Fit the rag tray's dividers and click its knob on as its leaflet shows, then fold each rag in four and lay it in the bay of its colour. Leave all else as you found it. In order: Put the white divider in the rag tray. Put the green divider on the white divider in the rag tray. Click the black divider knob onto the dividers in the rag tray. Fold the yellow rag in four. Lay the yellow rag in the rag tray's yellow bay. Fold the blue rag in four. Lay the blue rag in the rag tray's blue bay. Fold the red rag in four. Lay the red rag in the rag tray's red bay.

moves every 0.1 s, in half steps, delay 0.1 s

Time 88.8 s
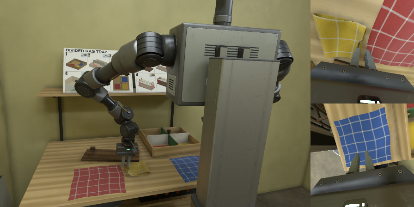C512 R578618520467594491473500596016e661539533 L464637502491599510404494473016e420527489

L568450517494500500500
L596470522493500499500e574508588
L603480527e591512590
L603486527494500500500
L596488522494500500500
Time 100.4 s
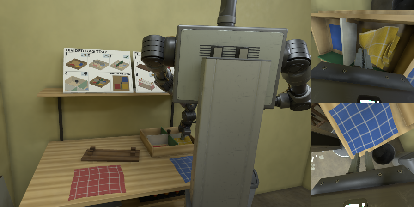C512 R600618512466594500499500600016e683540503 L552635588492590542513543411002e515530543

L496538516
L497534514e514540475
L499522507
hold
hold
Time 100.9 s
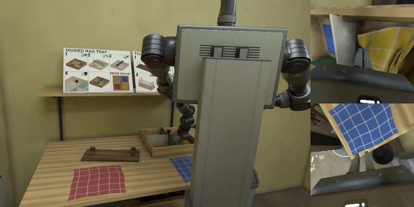C512 R600618512466594500499500600016e683540503 L551644592493590542513543411002e519538537

hold
L499500501500500500517
hold
hold
hold
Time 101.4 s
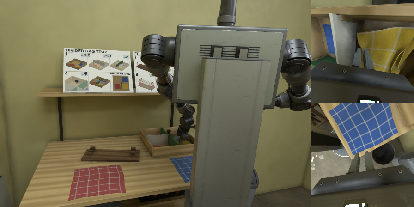C512 R600618512466594500499500600016e683540503 L551644593493590543513543411019e518538537

L500504497
hold
L500498497
L501478493
L503452489
L508432475
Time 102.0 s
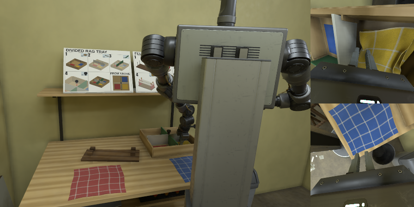C512 R600618512466594500499500600016e683540503 L551643592493590543513543411019e517537539

L513428453
L518430436e479456524
L522430426
L527438419
L525446421
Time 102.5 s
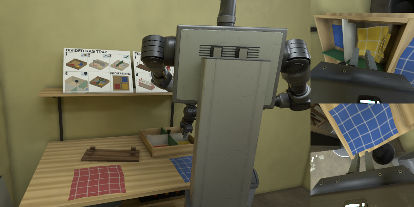C512 R600618512466594500499500600016e683540503 L554625579493590543513543411019e509525546

L517468449
L506488480
hold
L500500500
B500500501
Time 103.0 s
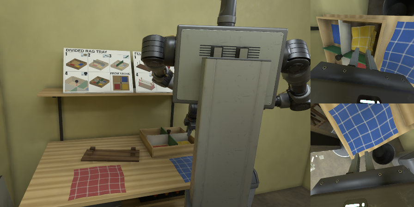C512 R600618512466594500499500600016e683540503 L558617568493590543513543411019e510523546

B500500510
B500500525
R497500500 L496500501 B500500543
L493502501 B500500557
B500500566
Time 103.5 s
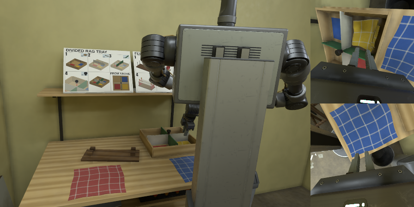C512 R595618514466594498493500600016e679540511 L550617568490590542519543412019e503523543

L496500499500500500500 B500500568
B500500562
B500500553
B500500539
L503500500 B500500521
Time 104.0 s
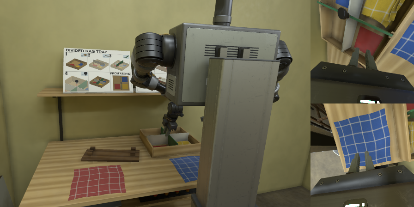C512 R575618520467594490470500596016e658540536 L518617562481590539539543419019e480523527

L504500501
R503500500
hold
hold
hold
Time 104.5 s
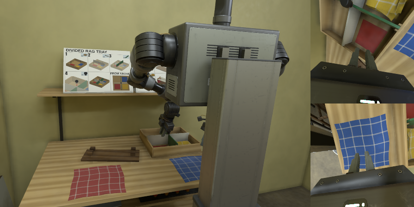C512 R572618521468594489467500594016e654540539 L515617560479590538542543420019e477523524

R500500497500500500520 L501502493499500499516
R511504486500502500500 L518506459493504496500
R524510473 L535512419489508492500
R531512466500504500500 L545514398487510490500e500520492
R531512466 L545512398486510492500e513504501
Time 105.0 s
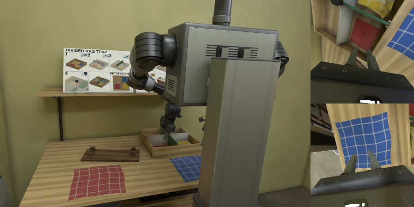C512 R575619518468594489468500595036e657541537 L518619552483592534541538417035e476526523

R530512467500504500500 L545514398484510490500e518504501
R528512469 L544516400484510490500e517514497
R530514467500504500500 L544516397484510490500e525508500
R530512467500504500500 L544514400484510490500e528510500
R530512465500504500500 L545512398484510490500e524522493
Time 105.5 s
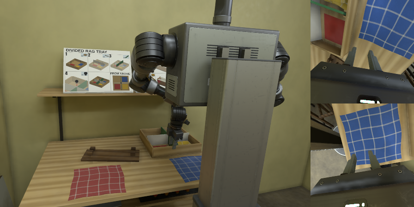C512 R583622509467594490472500596036e667543529 L531623522495597522535522409035e482529523

R530512465 L545514395484510490500e523536486
R530512467500504500500 L544514397484510490500e523538483
R530512467 L542514398484510490500e525540480
R530512467500504500500 L544514400484510490500e525542477
R528512469 L541512402484510490500e524540476
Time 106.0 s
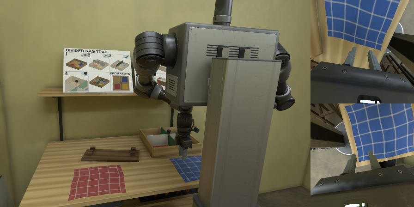C512 R591625501467594491474500597036e674544522 L542626498505599510528508404035e488537519

R517508480 L525506438
R504502493 L511502477
R499500501500502500500 L500502500499500499500
hold
hold
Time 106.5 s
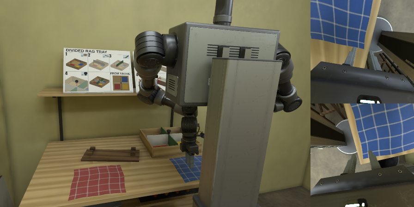C512 R595627497467594492476500597036e678544517 L548628485509600503524500403035e491542516

R503532503501498501500 L503532500
R507564504 L507562501500498500500
R508576506500498500500 L506574503
R506568506 L504566504500498500500e496532476
R501552504 L503552503e500522483
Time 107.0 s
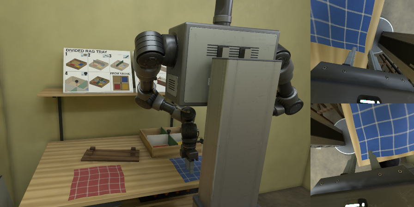C512 R596639498467594491475500597036e677549513 L548640485509600502525500403035e489550510

R501536501 L501536501e499514487
R501528501 L500528500501500499500e497512489
R500524497 L500524500
R499516499 L499516499
hold
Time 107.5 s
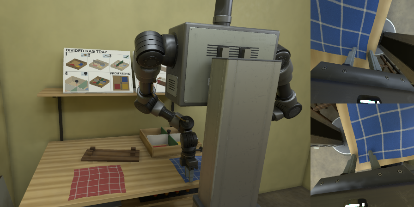C512 R596648498467594491475500597036e676552511 L549649486510599503525500403035e489553507

hold
hold
R501504501500500500464 L500504500500500500464
hold
hold
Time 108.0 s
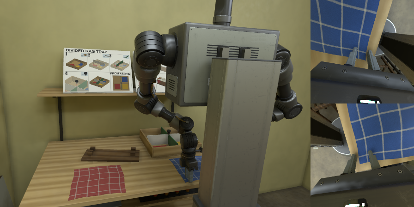C512 R596648498466594492474499597035e676552511 L549649486510599504525501403023e489553507

hold
L499504499
hold
hold
hold
R499478507 L496478507
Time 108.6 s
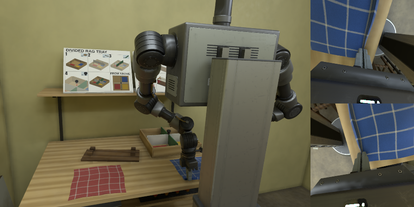C512 R596648498466594492475499597002e676552511 L549649486510599503525501403002e489553507

R497452517 L494452517
R493438530 L492436528
R490438538e497466542 L489438537e493452535
R487440552 L486442551499500501500
R483448565 L483450565
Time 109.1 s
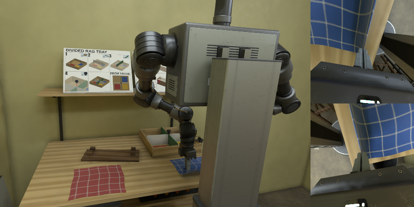C512 R594634507466594492475499597002e676545519 L547634494510599503525500403002e486543515

R480462576 L480460576
R478476582 L478474582
R476496583 L478496582e472468514
R478514582 L478514582e479480507
R480530574 L479530572e487496501
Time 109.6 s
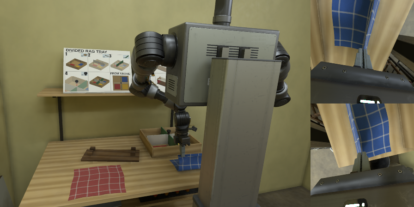C512 R588629528467594491475500597002e669541529 L541630515510600502525500403002e480533520

R483540562 L483542562e496508496
R487548550500500500500 L487550550e503516492
R489552542 L490552541e508522489
R490556535 L490554535e514524489
R490552533 L492552531e517524489
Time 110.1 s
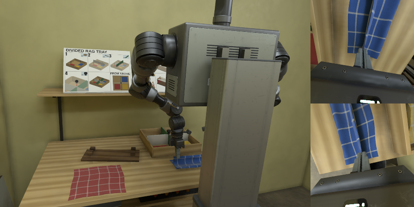C512 R584642541467594491474500597002e659546532 L537643528510600502525500403002e481538518

R496532521 L494532520e511514491
L497512506e501504496
R500500500
hold
hold
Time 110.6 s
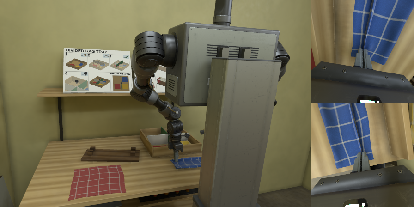C512 R584646544467594491474500597002e656547533 L537647531510600503525500403002e483539517

hold
hold
R500500500500500500514 L500500500500500500514
hold
L500500500
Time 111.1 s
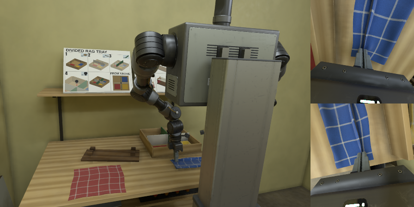C512 R583646544467594491474500597004e656547533 L537647531510600503525500403008e483539517

hold
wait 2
R500500500
hold
R497500508 L497500508
R494500523 L494500523
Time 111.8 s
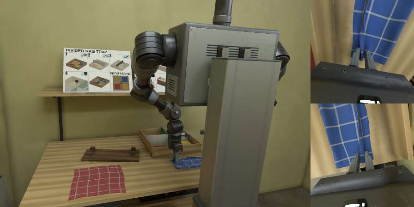C512 R584646544467594491474500597016e656547533 L537647531510600503525500403016e483539517

R492498534 L492498534
R489498537 L490498535
R489476531 L492490531
R490436524 L494474520
R486422511501492499500 L496460510
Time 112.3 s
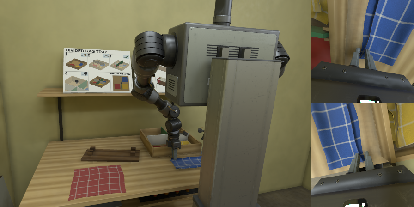C512 R581645551466594491474500597016e652546536 L535646538510600502525500403016e484538518

R479442496504480496500 L496454507
R470472485507472493500 L493456507
R465486479510466493500e460488526 L486458506e479466513
R465494476510464493500 L482460501
R465496473510464493500 L475464497
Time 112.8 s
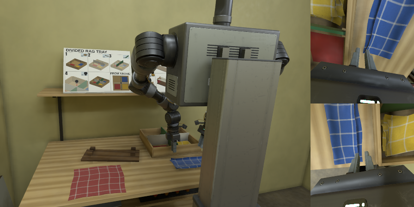C512 R575632550472595490457496590016e648539542 L533635541510599503525500403016e479530521

R465496473508466491500 L469468494
R463494475510464493500 L467470493
R463496475510464493500 L465472490
R465496473508464491500 L462472490
R465496476508466491500 L465474490
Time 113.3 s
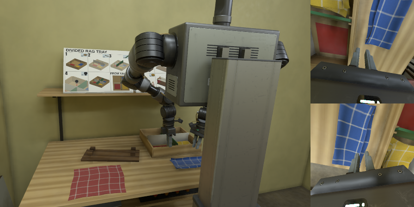C512 R565631543482598491427493568016e632539547 L524625539510599503525500403016e467523522

R463496477510466493500 L466474492
R463496475510464493500 L466472492
R463494475511464491500 L465472490e460472494
R465494476511466491500 L463472492e463472494
R465496476510466493500 L463474492e463476492
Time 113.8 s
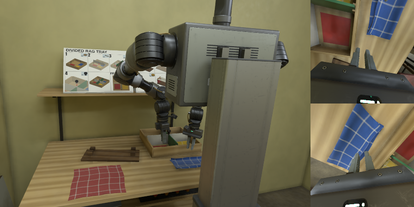C512 R556630537491599496410493544016e619538548 L516619537510599503525500403016e458518521

R463496475508464491500 L463474492e465478490
R462494476508464491500 L466472492e465474490
R463494477510466493500 L466472492
R465496476510466493500 L465472490
R463496475510464493500e429484489 L465474490
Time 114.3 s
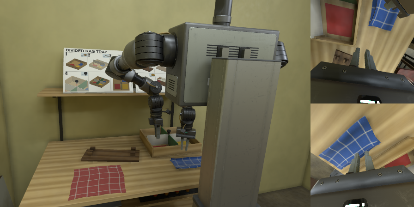C512 R546629531498600503401498512016e602537547 L506612535510599503526500403016e449512518

R462494476510464493500e422472490 L466472492
R460494477510466493500e424472486 L463472492
R462494476510466493500 L463472492
R472494483507472493500 L473480493
R487498490 L487490496
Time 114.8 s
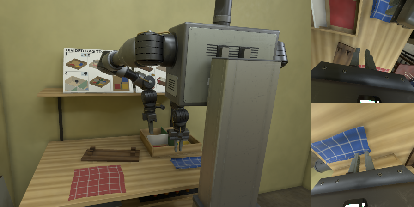C512 R536627525502599512402504480016e583532543 L496604532510599503525500403016e439505514

hold
hold
hold
hold
hold
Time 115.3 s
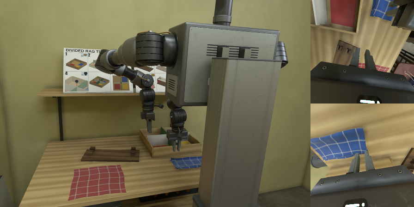C512 R535627524503599513404506474016e579531542 L495603532510600503525500403016e438504513

R497500497 L499500499
hold
hold
hold
R503532503500500500524
